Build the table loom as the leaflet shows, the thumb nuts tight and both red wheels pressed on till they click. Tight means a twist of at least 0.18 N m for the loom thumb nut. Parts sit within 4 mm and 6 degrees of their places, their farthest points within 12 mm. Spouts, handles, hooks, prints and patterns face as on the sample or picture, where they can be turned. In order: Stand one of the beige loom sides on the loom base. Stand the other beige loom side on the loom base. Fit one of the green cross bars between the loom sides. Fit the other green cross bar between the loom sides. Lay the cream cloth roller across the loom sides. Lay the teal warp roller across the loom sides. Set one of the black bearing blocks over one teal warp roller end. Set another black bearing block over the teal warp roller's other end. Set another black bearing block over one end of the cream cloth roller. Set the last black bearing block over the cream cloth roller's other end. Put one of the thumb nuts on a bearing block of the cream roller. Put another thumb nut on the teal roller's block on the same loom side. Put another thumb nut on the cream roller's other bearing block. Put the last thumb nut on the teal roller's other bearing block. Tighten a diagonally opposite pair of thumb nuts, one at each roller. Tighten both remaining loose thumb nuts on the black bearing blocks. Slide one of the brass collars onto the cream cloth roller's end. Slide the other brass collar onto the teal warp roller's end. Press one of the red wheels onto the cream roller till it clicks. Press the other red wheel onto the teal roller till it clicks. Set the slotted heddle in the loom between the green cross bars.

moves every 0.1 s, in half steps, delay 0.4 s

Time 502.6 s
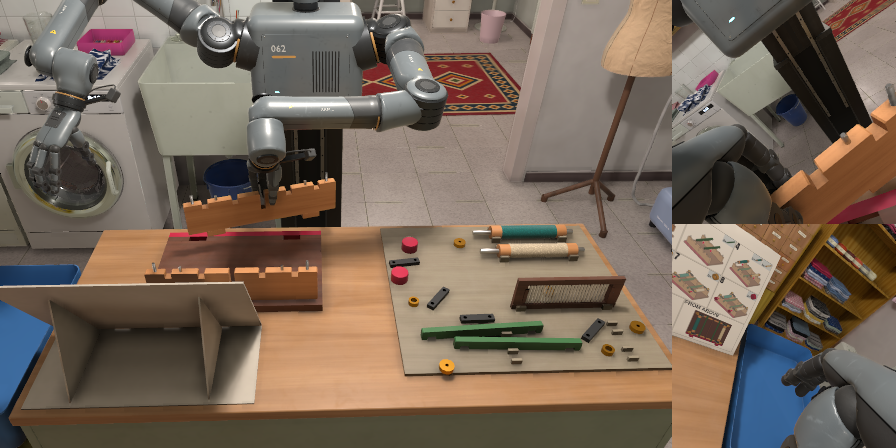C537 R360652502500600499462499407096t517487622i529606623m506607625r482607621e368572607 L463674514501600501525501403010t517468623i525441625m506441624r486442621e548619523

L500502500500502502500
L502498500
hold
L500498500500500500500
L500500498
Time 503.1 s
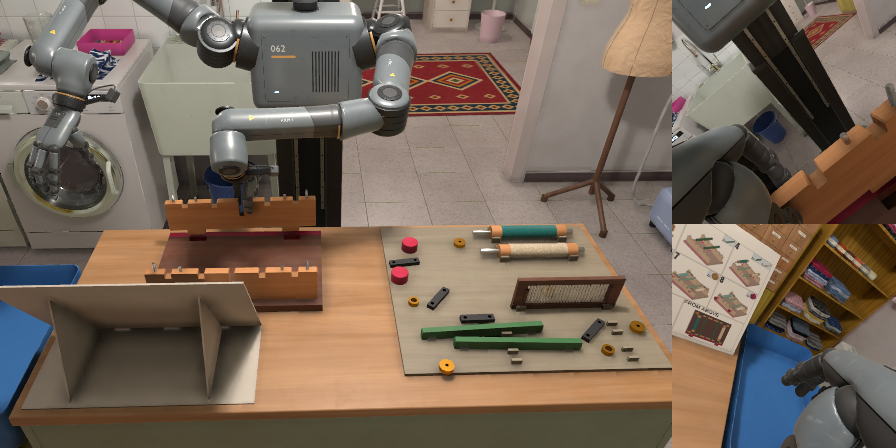C537 R360652502500600499462499407096t517487622i529606623m506607625r482607621e368572607 L452682516500600501504501400010t517468623i525441625m506441624r486442621e529623523

L501502494500502500500
L501504492
L501504492500502500500e496496501
L503504492500502500500e496494499
L503502494500504502500
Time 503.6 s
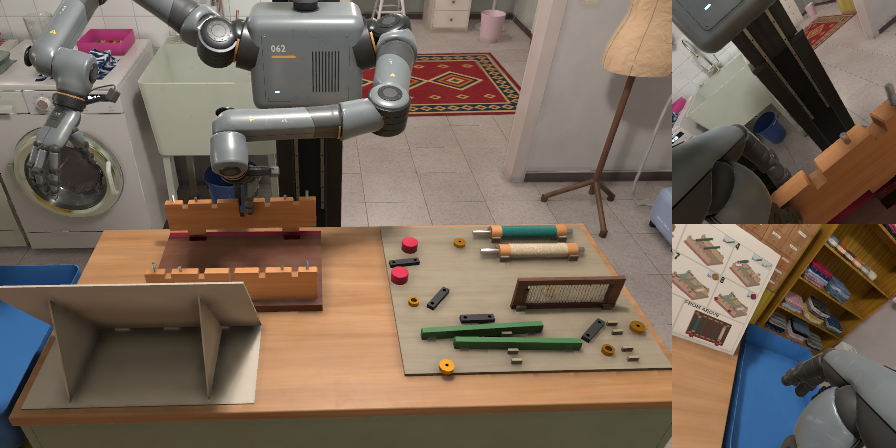C537 R360652502500600499462499407096t517487622i529606623m506607625r482607621e368572607 L452682516500600501504501400010t517468623i525441625m506441624r486442621e529623523

L501502494
L501502492
L503502496t505463482m500508497r501508496
L502504500
L500506500
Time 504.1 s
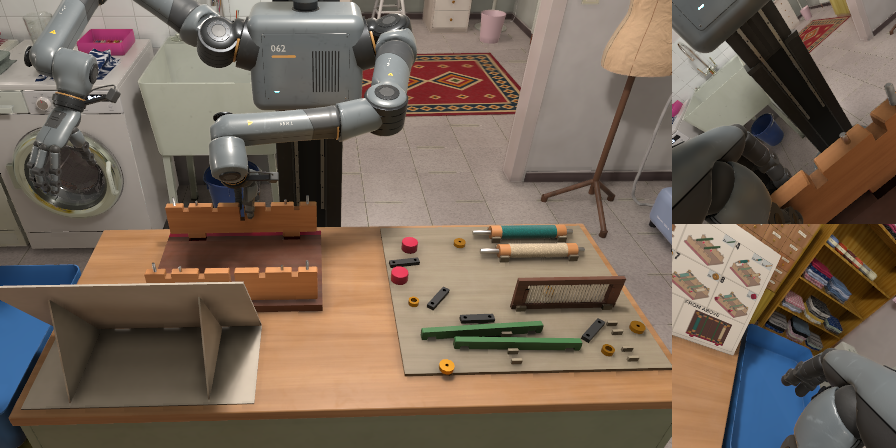C537 R360652502500600499462499407096t517487622i529606623m506607625r482607621e368571607 L452683514500600501501501400010t517468623i525441625m506441624r486442621e528623524

L500508500
L500510502
L500510502
L500512500
L500512500
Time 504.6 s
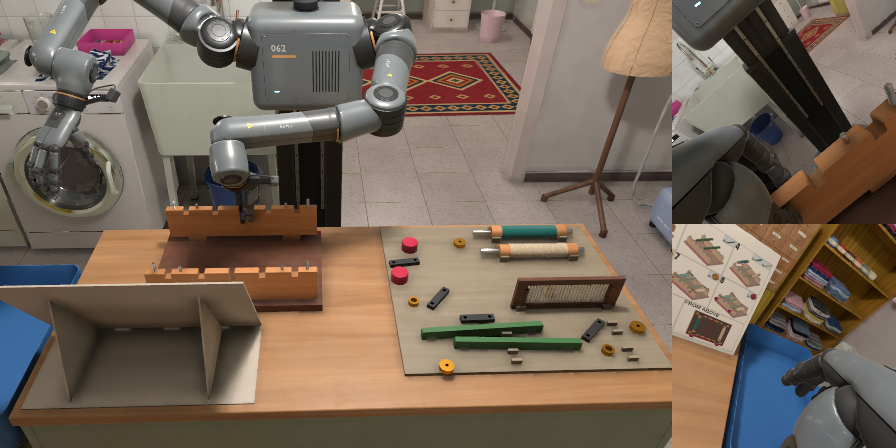C537 R360652502500600499462499407096t517487622i529606623m506607625r482607621e368571607 L453685513500600501501501400010t517468623i525441625m506441624r486442621e527623524

L500514500500500500500
L498514500
L500514500
L502516500
L502520500500500500500
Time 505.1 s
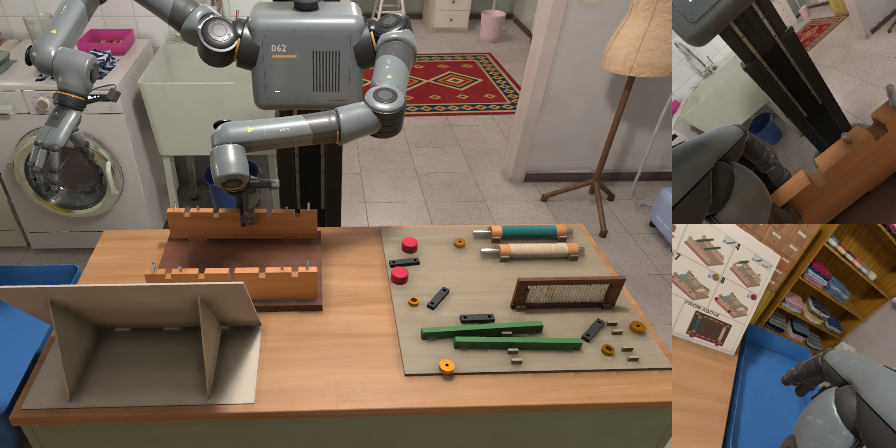C537 R360652502500600499462499407096t517487622i529606623m506607625r482607621e368571607 L453687513499600501501501400010t517468623i525441625m506441624r486442620e527625524

L502524500t505462481m500509496r500504499
L498500498500500500500
L500500498
hold
Lm500509495r500506498
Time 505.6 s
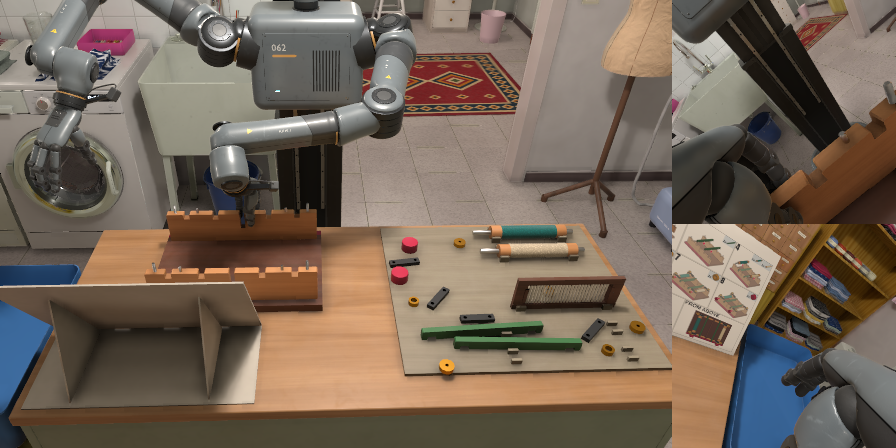C537 R360652502500600499462499407096t517487622i529606623m506607625r482607621e368571607 L452688513500600500501500400010t517468623i525442625m506441624r486443620e526625524

hold
hold
L500498500
hold
hold
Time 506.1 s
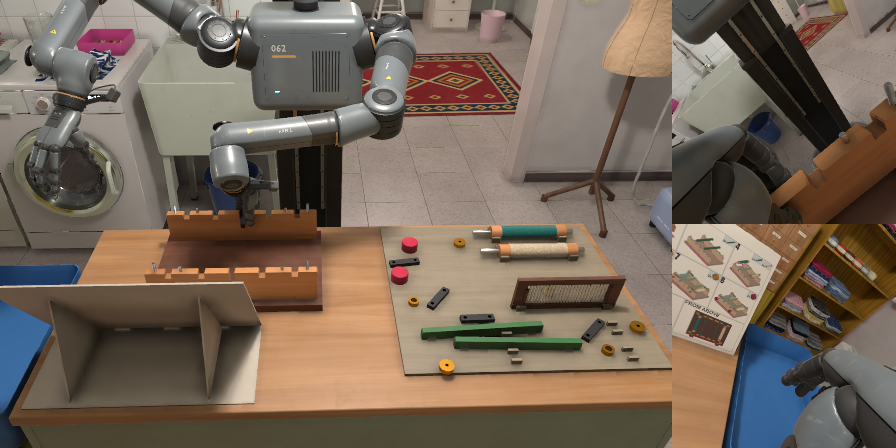C537 R360652502500600499462499407096t517487622i529606623m506607625r482607621e368571607 L452688513500600500501500400010t517468623i525441625m506441624r486442621e527625524

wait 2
L500500500t502480493i499512496m500505498r500503499
L502502500t500501500i500501500m500501500r500501500
Li500499500m500499500r500499500
Lt500501500i500498500m500498500r500498500
Lt500501500i500498500m500497500r500497500
Lt500502500i500497500m500497500r500497500
Lt500507499i501491499m500491500r499490500
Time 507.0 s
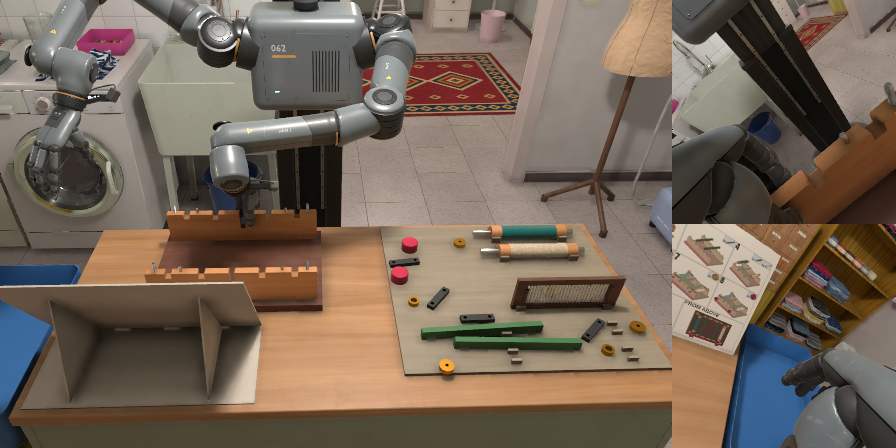C537 R360652502500600499462499407096t517487622i529606623m506607625r482607621e368571607 L452688513500600500501500400013t517470624i525440625m506441624r486442621e527625524

Lt500508500i501490500m500491501r499490500
Lt500505500i501493500
hold
Lm500499500
hold
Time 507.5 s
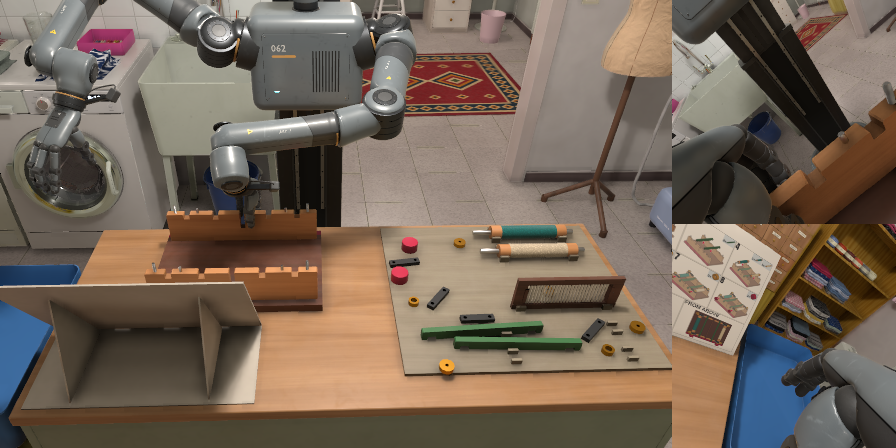C537 R360652502500600499462499407096t517487622i529606623m506607625r482607621e368571607 L453688513500600500501500400024t517474623i525434625m506434624r486434621e527626524

hold
L500498502
L500496502
L500494500
L500484500
L500468500
L507452507
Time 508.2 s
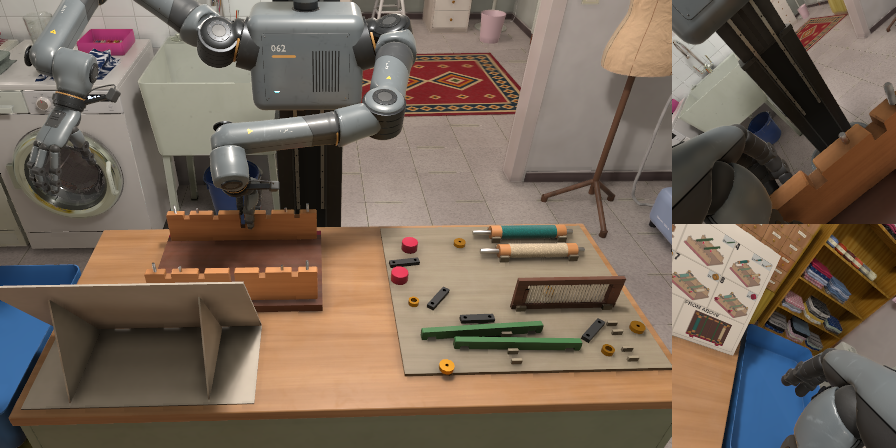C537 R360652502500600499462499407096t517487622i529606623m506607625r482607621e368571607 L452688513500600500501500400032t517478624i526429625m506429625r485429621e527626524

L517442519
L520446524
L517460521
L510476512e515484497
L503490505
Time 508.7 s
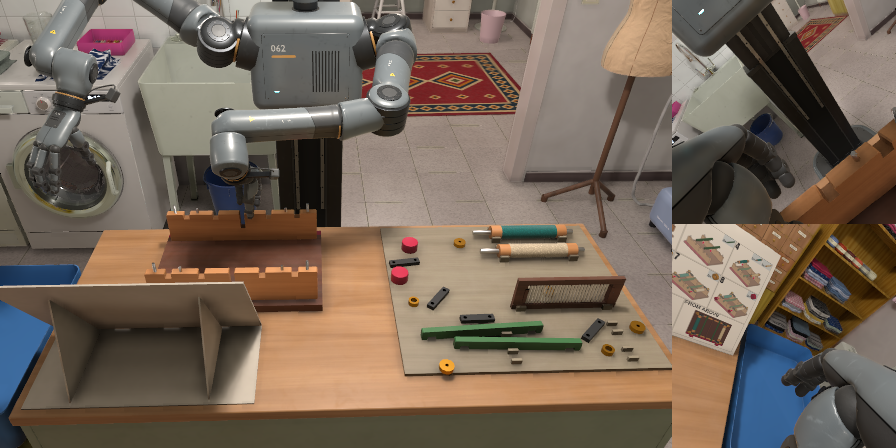C537 R359652502500600499462499407096t517487622i529606623m506607625r482607621e368571607 L453680514500600500501500400032t517478624i526429625m506429625r485429621e529623524

hold
hold
L500500500
B500500498
B500500494
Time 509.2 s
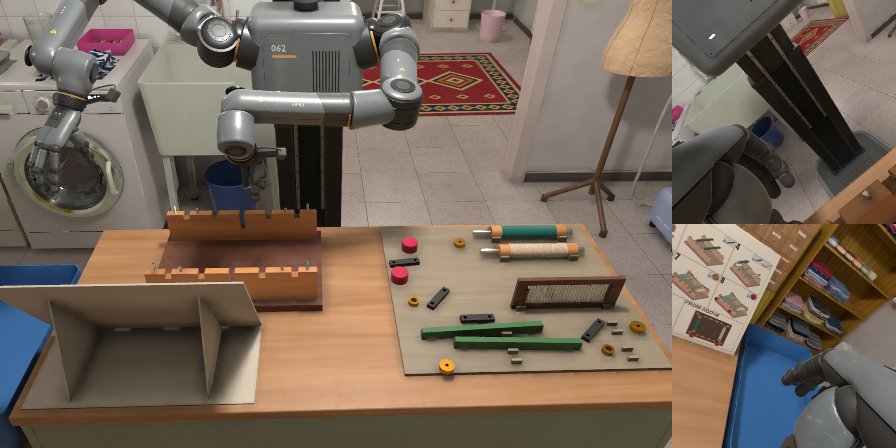C537 R360652502500600499462499407096t517487622i529606623m506607625r482607621e368571607 L456672518500600500501500400032t517478624i526429625m506429625r485429621e535619522

B500500487
B500500479
R498500502 B500500471
B500500465
B500500460
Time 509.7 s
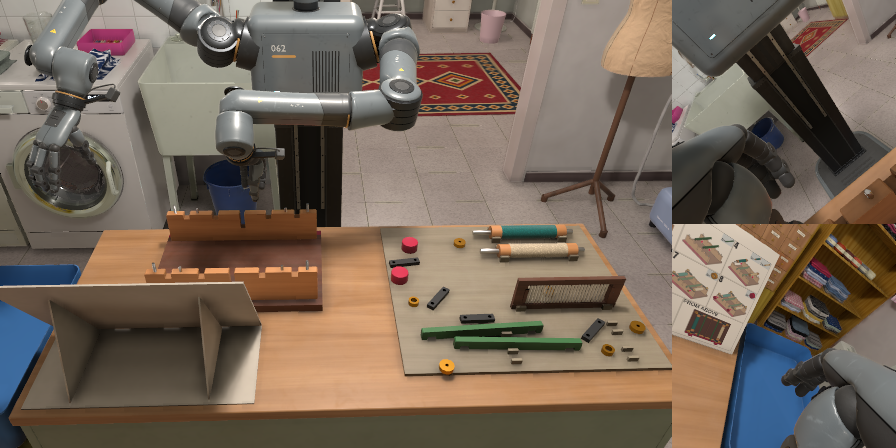C537 R359652503500600499461499408096t517487622i529606623m506607625r482607621e368571608 L456672518499600500500500400032t517478624i526429625m506429625r485429621e534619522

R500500502 B500500455
R500500502 B500500449
L498500502 B500500443
B500500439
B500500434
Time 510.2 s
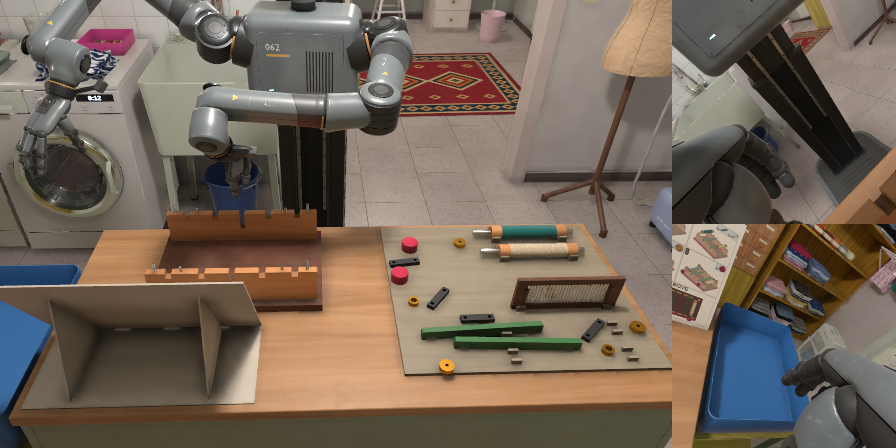C537 R345652519500600499450499413096t517487622i529606623m506607625r482607621e368571621 L443672522500600501487500401032t517478624i526429625m506429625r485429621e523619517

R500500502 B500500430
B500500426
R500498502 B500500423
B500500420
B500500418
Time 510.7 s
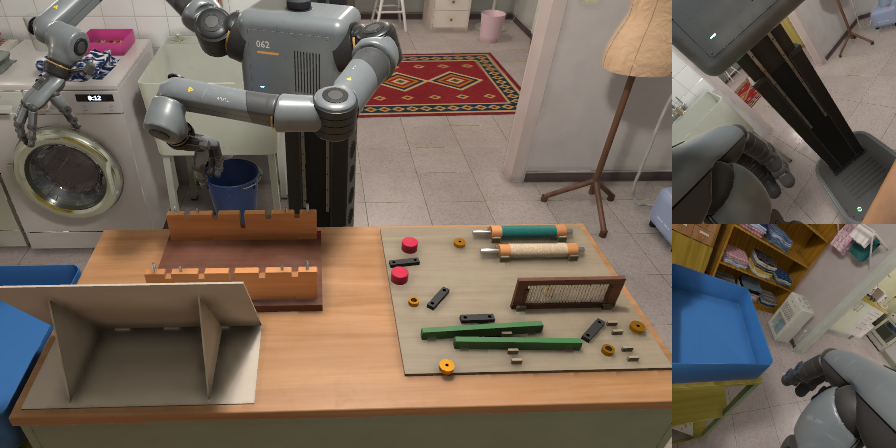C537 R327652553500600500432499427096t517487622i529606623m506607625r482607621e372571646 L423672533500600501465500406032t517478624i526429625m506429625r485429621e501619510

R501500502 B500500417
B500500416
B500500416
B500500416
B500500417
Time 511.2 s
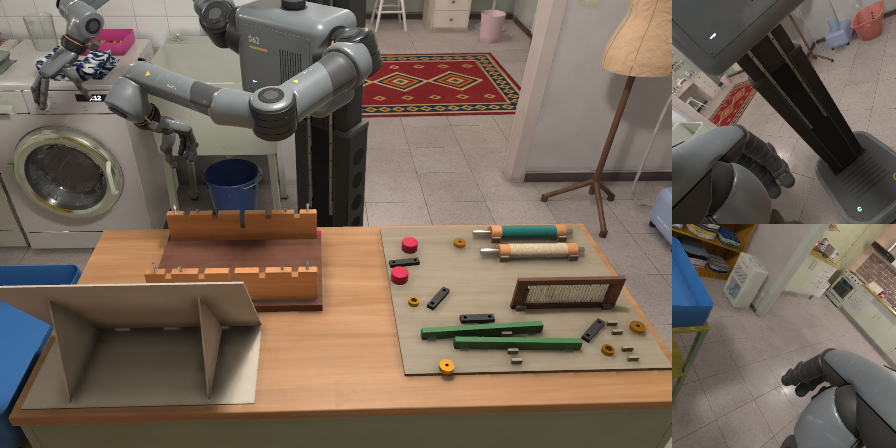C537 R316652602500600500413499451096t517487622i529606623m506607625r482607621e386571676 L402672554500600501439500421032t517478624i526429625m506429625r485429621e469619509

B500500419
B500500420
B500500423
B500500426
B500500430
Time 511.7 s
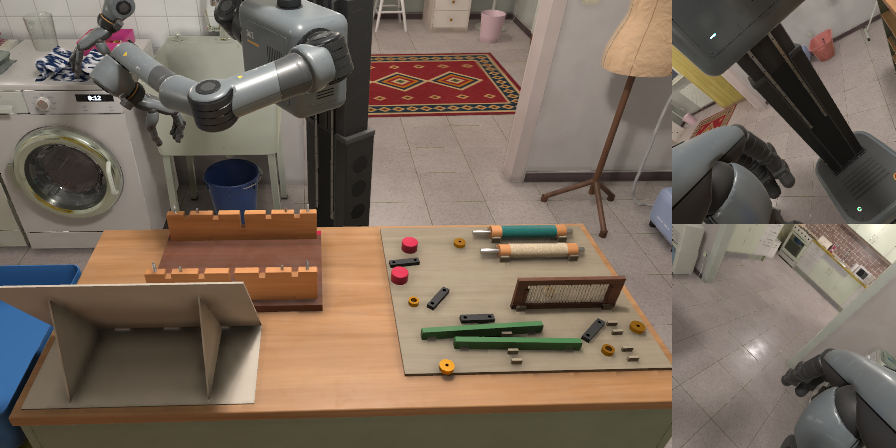C537 R321652654499600500402499480096t517487622i529606623m506607625r482607621e411571703 L387672582500600501417500444032t517478624i526429625m506429625r485429621e437619518

B500500434
B500500439
B500500444
R499500497 B500500450
B500500455
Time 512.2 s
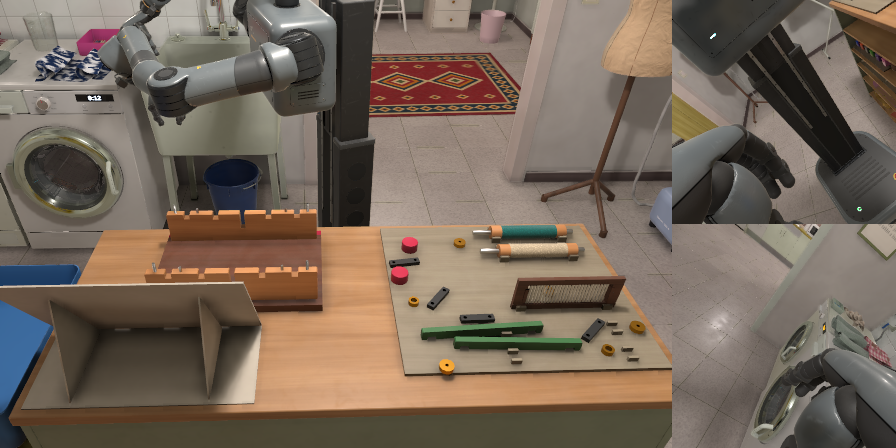C537 R338652698499600500400499509096t517487622i529606623m506607625r482607621e439571720 L382672610500600500405500470032t517478624i526429625m506429625r485429621e411619535

B500500461
R501498498 B500500467
B500500474
R499498498 L499500498 B500500481
L499500496 B500500487
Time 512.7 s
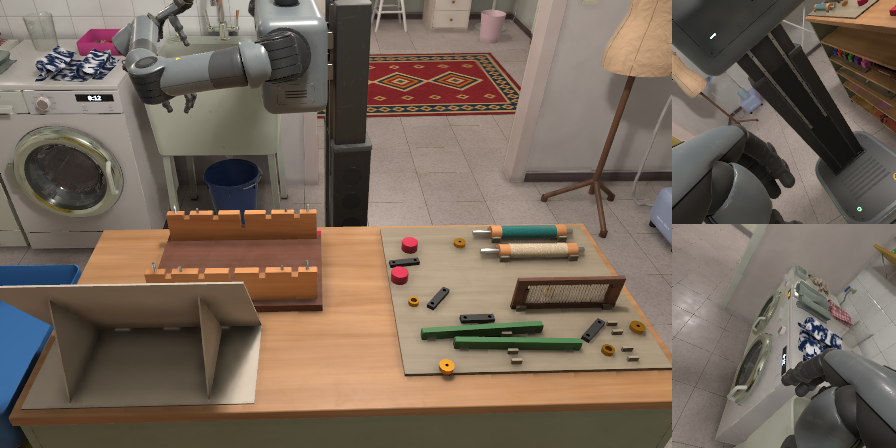C537 R358652725499600500404499528096t517487622i529606623m506607625r482607621e462571726 L383672630500600500401500490032t517478624i526429625m506429625r485429621e396619551

R497500495
R499500496 B494500499
R500500498 B482500501
B466500500
L512494500 B454500500
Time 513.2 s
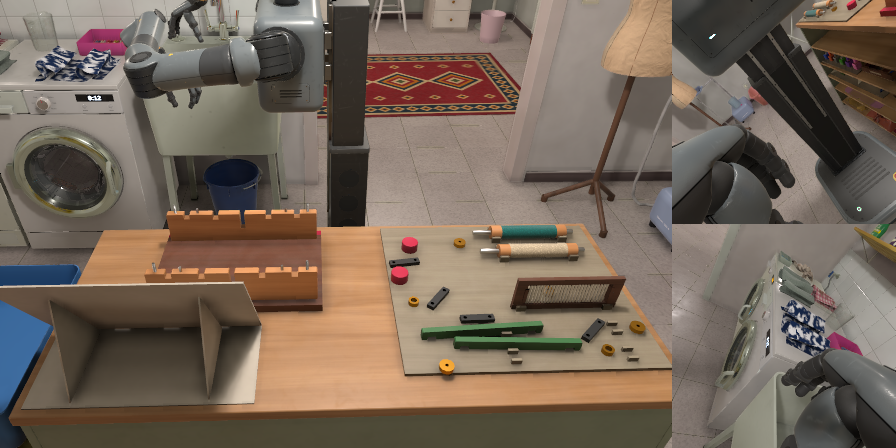C537 R367652734499600500407499536096t517487622i529606623m506607625r482607621e472571727 L385672637500600500400500498032t517478624i526429625m506429625r485429621e391619559

B447500500
B447500500
B452500500
B462500500
B476500500
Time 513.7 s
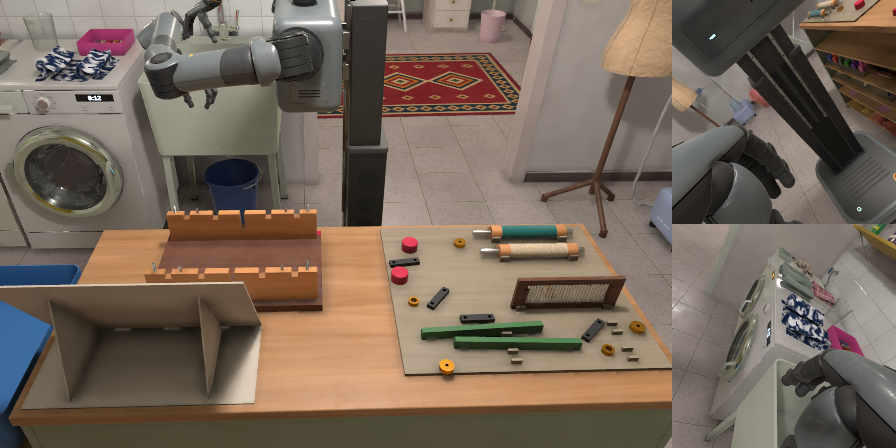C537 R382652735500600500407500536096t517487622i529606623m506607625r482607621e486571728 L400672638501600500400501497032t517478624i526429625m506429625r485429621e404619560

B492500501
B500500506
B501500515
B500500525
R503496497 B500500534
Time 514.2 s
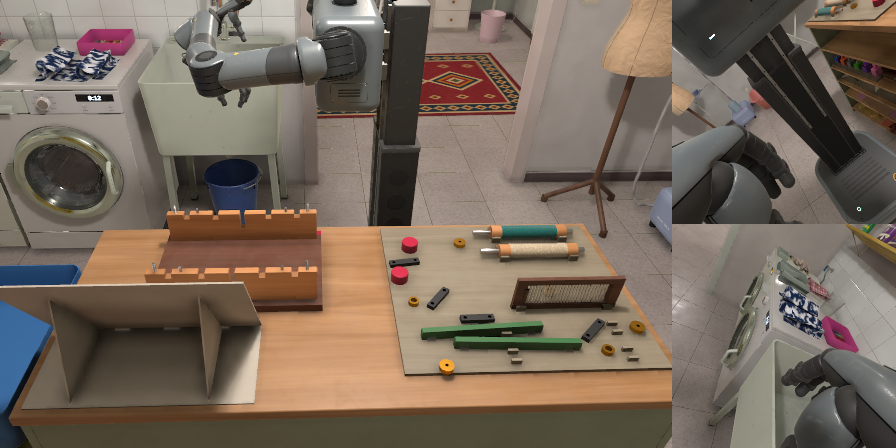C537 R405652736499600500407499536096t517487622i529606623m506607625r482607621e509571730 L422672640500600500400500498032t517478624i526429625m506429625r485429621e427619561

R503496497 B500500542
B500500549
L497502497 B500500556
B500500562
B500500568
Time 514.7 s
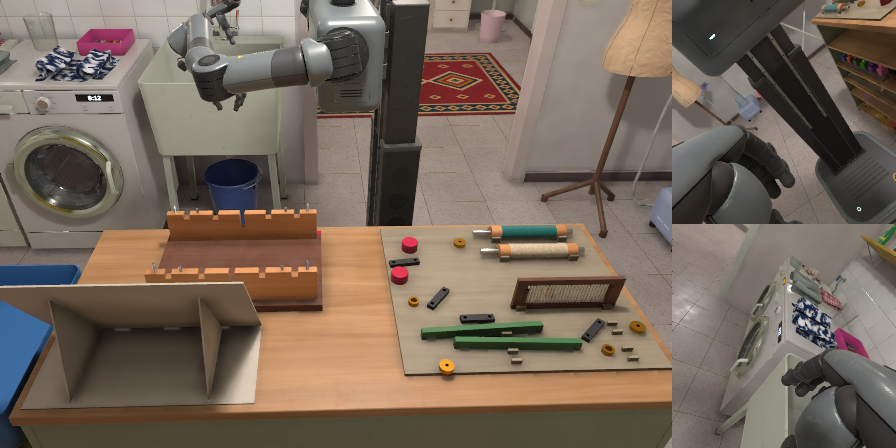C537 R394652726499600500404499528096t517487622i529606623m506607625r482607621e501571729 L420672632500600500401500489032t517478624i526429625m506429625r485429621e431619555

R502498496 B500500573
B500500576
B500500579
B500500581
B500500582
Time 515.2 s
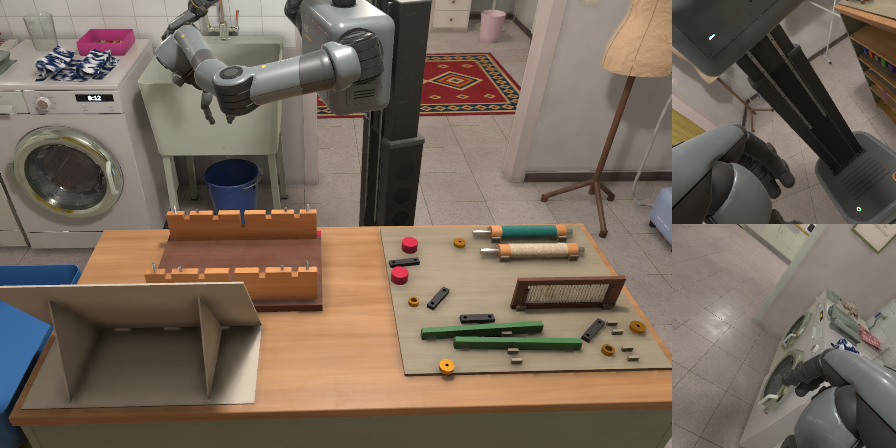C537 R373652699499600500400499508096t517487622i529606623m506607625r482607621e477571723 L418672611500600500405500469032t517478624i526429625m506429625r485429621e446619538

B500500581
B500500579
B500500576
B500500573
B500500569
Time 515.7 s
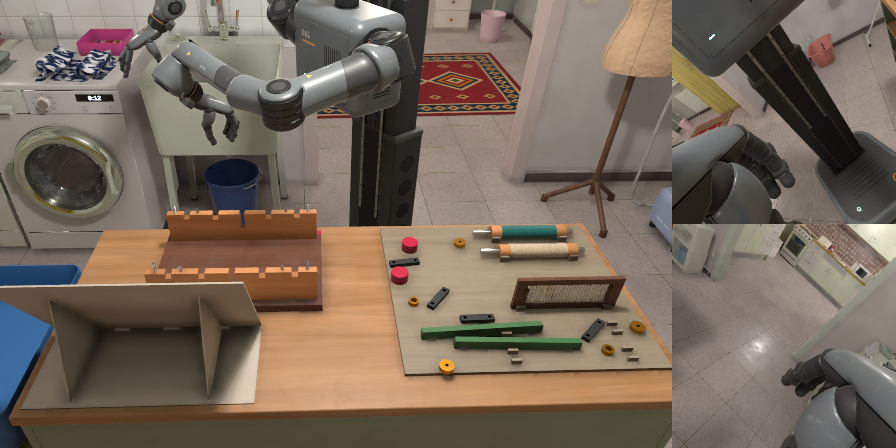C537 R354652646499600500403499475096t517487622i529606623m506607625r482607621e447572706 L425672579500600501420501440032t517478624i526429625m506429625r485429621e473619520

B500500563
B500500556
B500500549
B500500542
R500500504 B500500534
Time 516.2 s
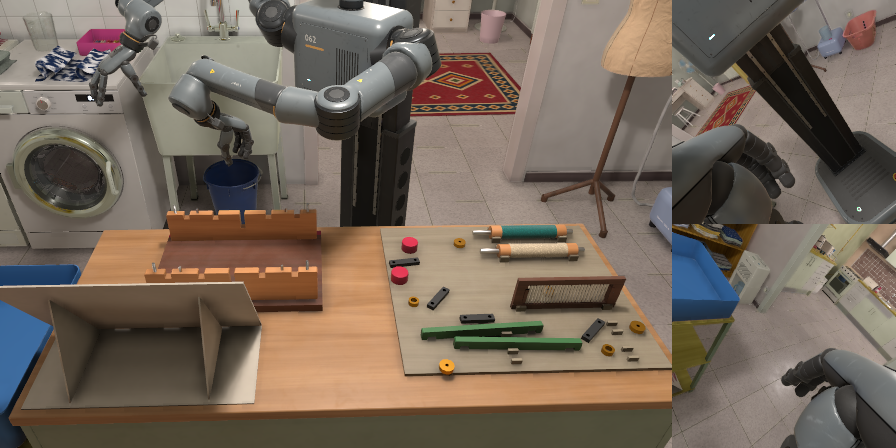C537 R353652600500600500414499449096t517487622i529606623m506607625r482607621e424572682 L440672555500600501440501420032t517478624i526429625m506429625r485429621e502619511

B500500525
L499498503 B500500516
R501498502
hold
R499500502
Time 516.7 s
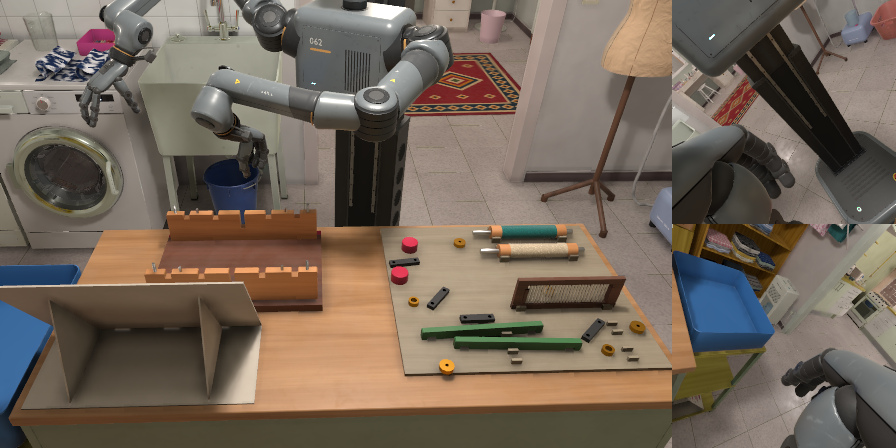C537 R358652573499600500424499436096t517487622i529606623m506607625r482607621e414571664 L451672542500600501454500411032t517478624i526429625m506429625r485429621e521619510

hold
hold
hold
Li500499500
Lt500506501i501492501m500496500r500503498
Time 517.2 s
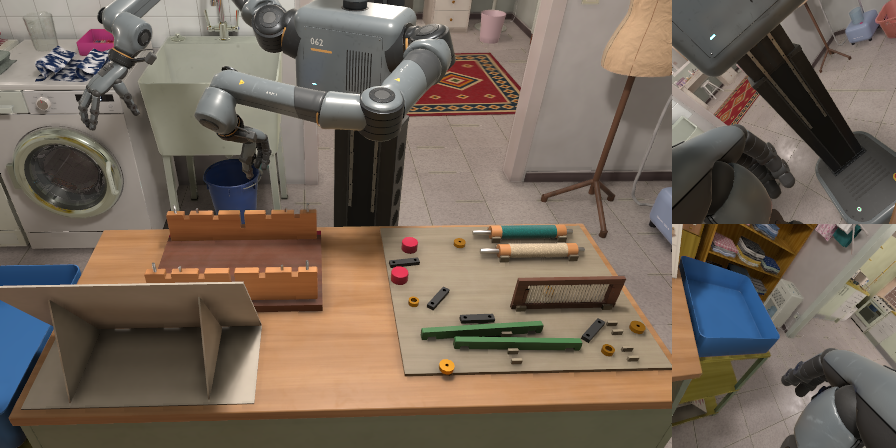C537 R358652570500600500425499434096t517487622i529606623m506607625r482607621e413571661 L452672542500600501456500410032t517478624i526429625m506429625r485429621e524619510

Lt500518502i502480502m500485502r501517489
Lt500529500i503470500m500473502r502529471
Lt500529497i503473497m500470499r501527453
Lm500478498r500514462
Lr500503478
Lr500501493
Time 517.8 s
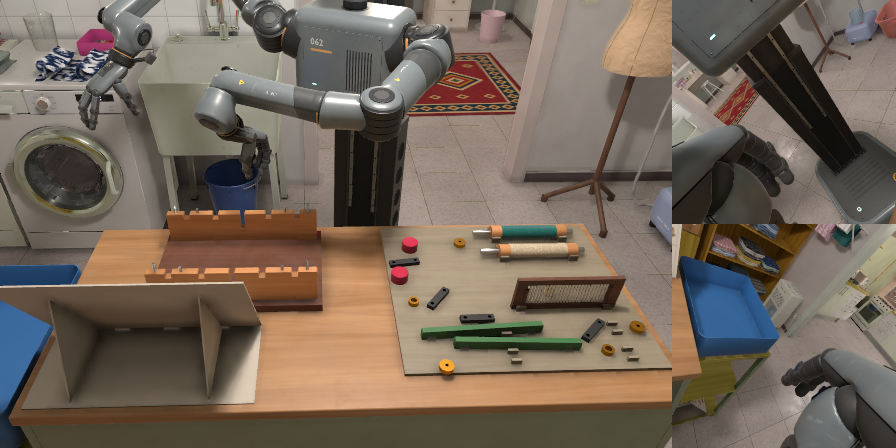C537 R358652571499600500425499434096t517487622i529606623m506607625r482607621e413571661 L452672542500600501456500410045t517484625i526421626m506424625r486434618e524619510

Lr500500495
Lr500499496
Lr500499497
hold
hold
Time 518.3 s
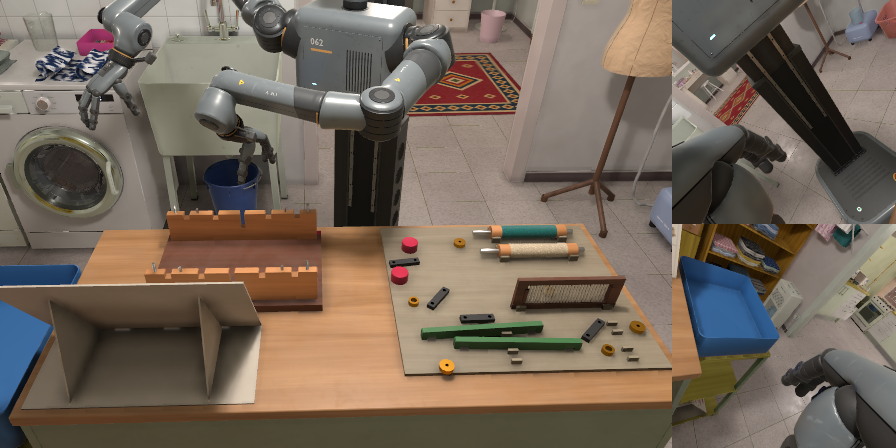C537 R358652570499600500425499434096t517487622i529606623m506607625r482607621e413571661 L452672542500600501456500410096t516512622i529394623m506394625r487461571e524619510

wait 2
L517482489500488500500t500491502i499507501m500502500
L538466474500476500500t500485502i499512501m500508500
L561468459500462500500t500483502i499515501m500511500
L576476446500452500500t500487500i499512500m500511500
L583482442502448499500t500489500i499512500m500512500e627486472
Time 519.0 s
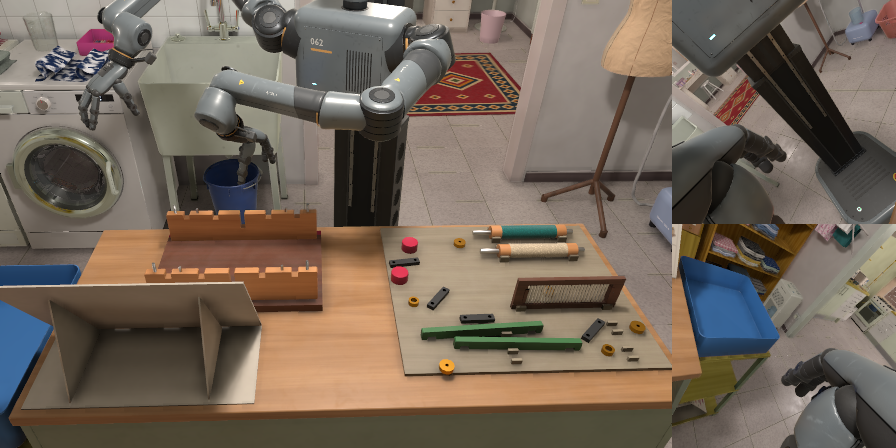C537 R358652570500600500425499434096t517487622i529606623m506607625r482607621e413571661 L453672541500600501457500410096t516512622i529394623m506393625r487460567e524619510

L583486444502448499500t500488500i499512500m500512500
L582492444500446500500t500485500i499512500m500512500
L580494445500446500500t500487500i499512500m500512500
L581496443501448498500t500490500i499510500m500512500
L581498443501448498500t500498500i500505500m500512500e614472531
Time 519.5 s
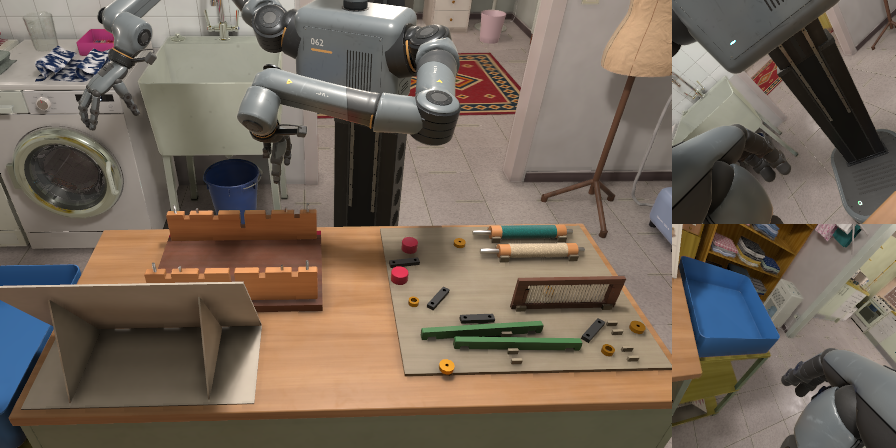C537 R359652570500600500425499434096t517487622i529606623m506607625r482607621e413571661 L471664528499600500497500400063t517491624i527415625m506409625r487460567e550617502

L581500443500446500500t500498500i500504500m500505500
L581500442500446500500i500502500m500505500
L582502444500448500500t501494499i500504499m500502499r500500499
L581502443500448500500t500499500i500501500m500503500
L581504442500448500500
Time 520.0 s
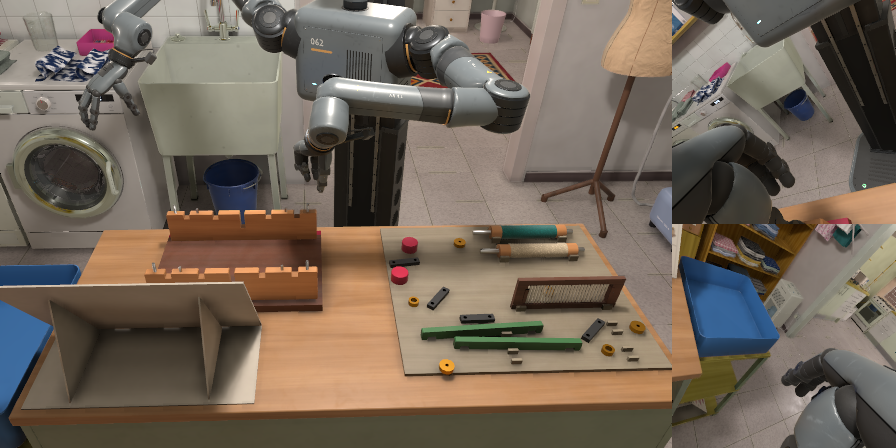C537 R359652570500600500425499434096t517487622i529606623m506607625r482607621e413571661 L493663513500600500547500412033t517477624i526429625m506427625r487460567e585612506

L581504443501448498500i500499500
L582506444501446498500i500499500r500500501
L582506444500446500500
L582506444498448501500
L579508443500448500500
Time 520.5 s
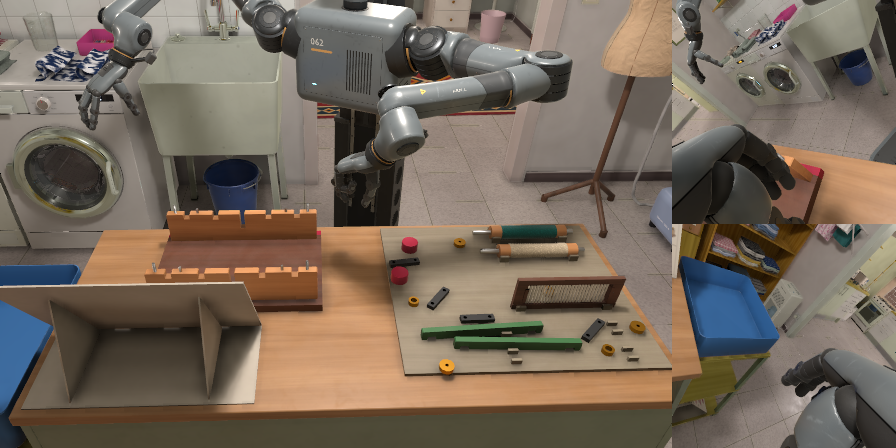C537 R359652570500600500425499434096t517487622i529606623m506607625r482607621e413571661 L516664497499600500584501446028t517475624i525432625m506431625r487460566e609603522

L579510443500448500500
L581510443499446498500
L583512442499446498500
L582512444500448500500
L580514445500448500500
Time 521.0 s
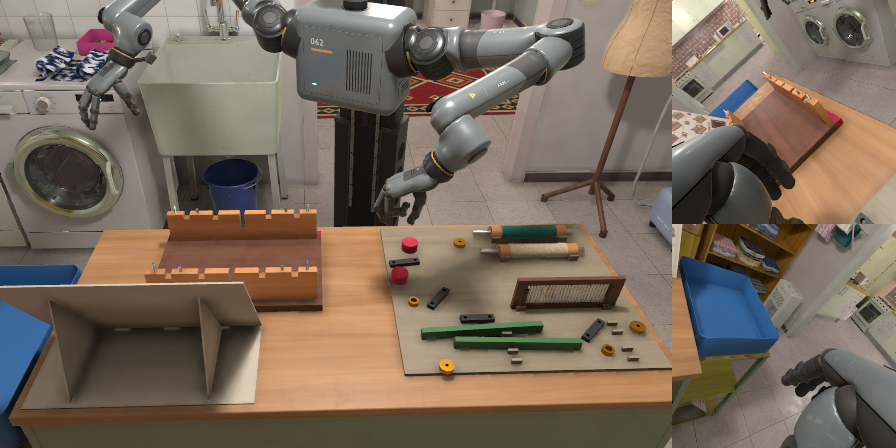C537 R359652571500600499425499434096t517487622i529606623m506607625r482607621e413571661 L539666482499600501600501495028t517476624i526431625m506431625r487460567e619591537

L582516444500446500500
L581516442499446498500
L581518442499446498500
L582520444500448500500
L580522445500448500500
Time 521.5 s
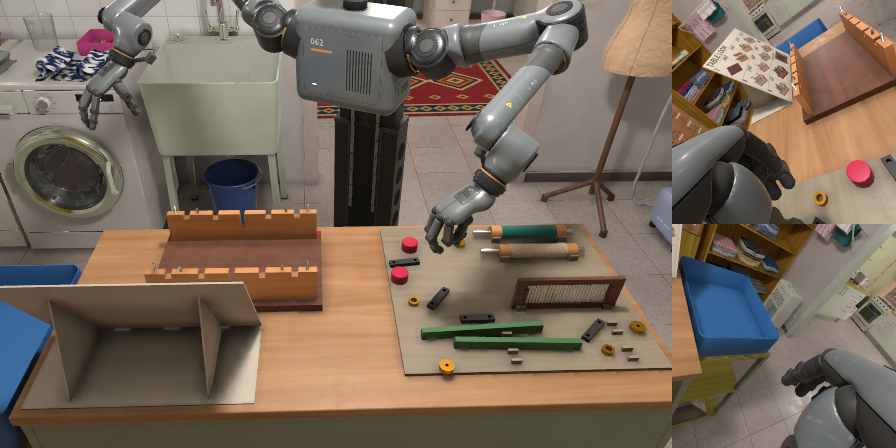C537 R359652570499600500425499434096t517487622i529606623m506607625r482607621e413571661 L561669466500600501589500545028t517476624i526431625m506431625r487460567e621585545

L579526443499446498500
L579530443499446498500
L581534442498446499500
L580540445498446499500
L574552449500450500500
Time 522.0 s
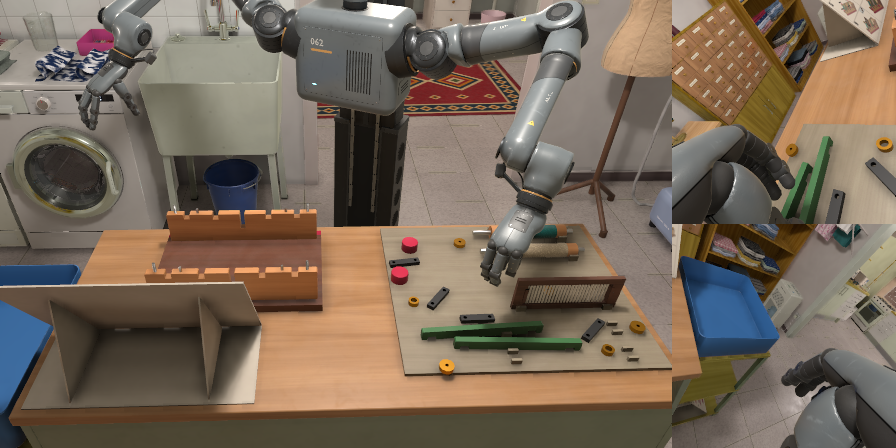C537 R358652570499600500425499434096t517487622i529606623m506607625r482607621e413571661 L584675450500600501556499583028t517476624i526431625m506431625r487460567e621586545

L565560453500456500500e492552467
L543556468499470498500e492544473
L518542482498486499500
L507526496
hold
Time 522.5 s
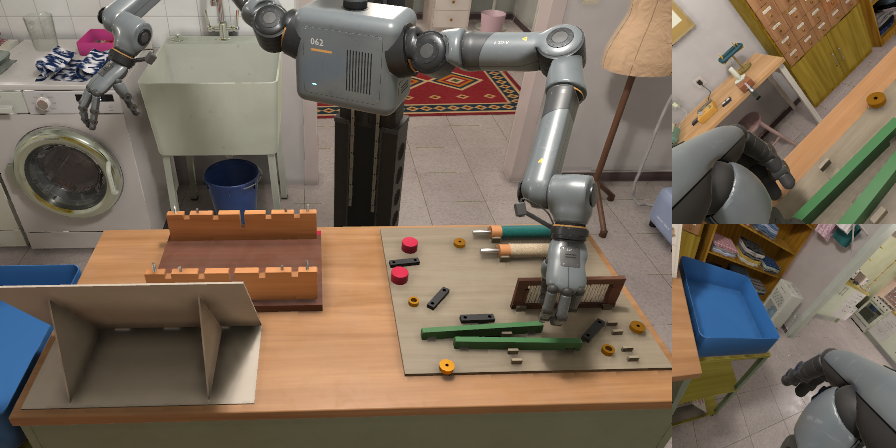C537 R359652570499600499425499434096t517487622i529606623m506607625r482607621e413571661 L606686436499600501510499599028t517476624i526431625m506431625r487460567e622596539

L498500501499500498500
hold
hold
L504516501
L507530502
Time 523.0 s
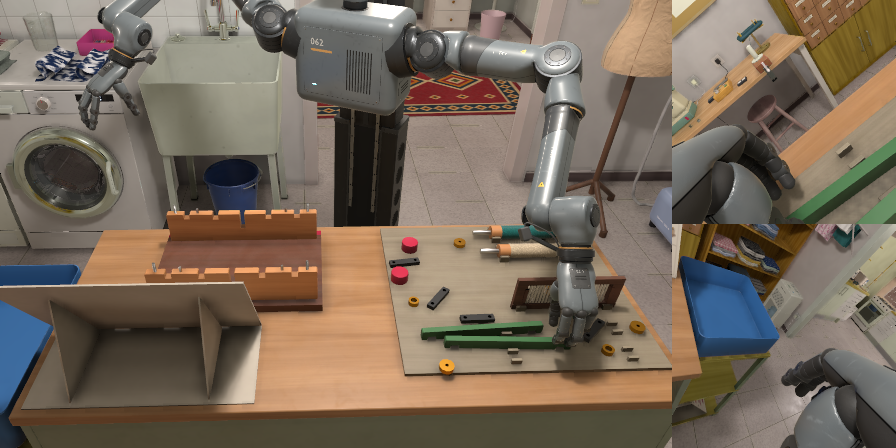C537 R358652570499600500425499434096t517487622i529606623m506607625r482607621e413571661 L610693432500600500500500600028t517476624i526431625m506431625r487460567e620603535

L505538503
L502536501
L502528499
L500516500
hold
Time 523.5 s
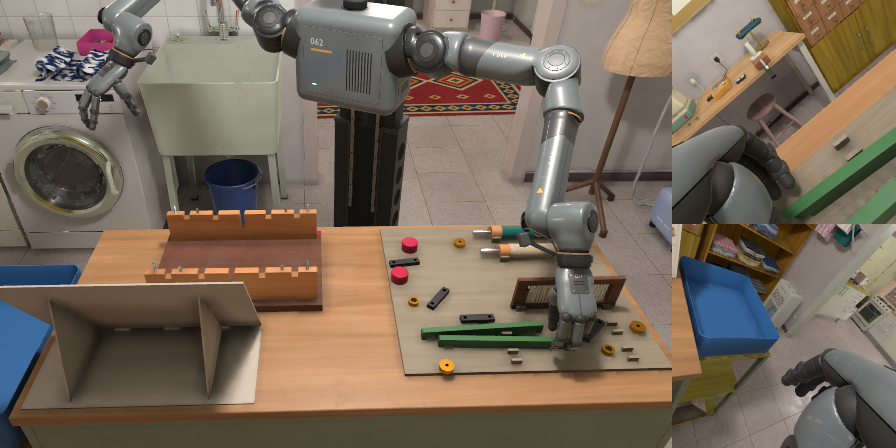C537 R358652570499600500425499434096t517487622i529606623m506607625r482607621e413571661 L611698433500600501500499600028t517476624i526431625m506431625r487460567e620605535

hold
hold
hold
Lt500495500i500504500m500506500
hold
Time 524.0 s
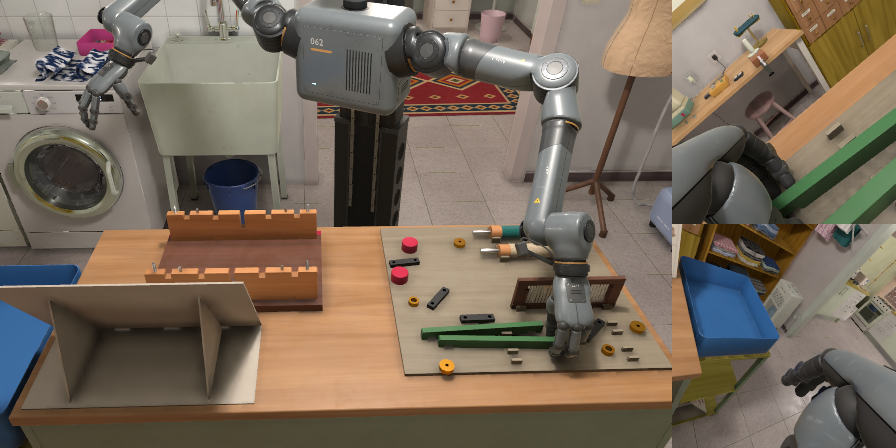C537 R358652571499600499425499434096t517487622i529606623m506607625r482607621e413571661 L611703433500600501500499600028t516475624i526431625m506431625r487460567e620609534

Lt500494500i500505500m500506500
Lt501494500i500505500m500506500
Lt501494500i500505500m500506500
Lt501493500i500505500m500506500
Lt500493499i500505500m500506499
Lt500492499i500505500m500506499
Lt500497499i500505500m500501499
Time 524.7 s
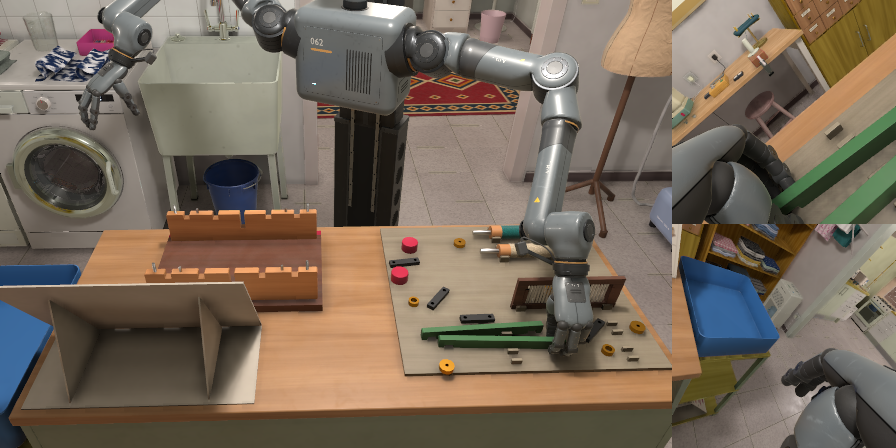C537 R358652571500600499425499434096t517487622i529606623m506607625r482607621e413571661 L611703433500600501500499600018t516471624i525436625m506438625r487460567e620609534

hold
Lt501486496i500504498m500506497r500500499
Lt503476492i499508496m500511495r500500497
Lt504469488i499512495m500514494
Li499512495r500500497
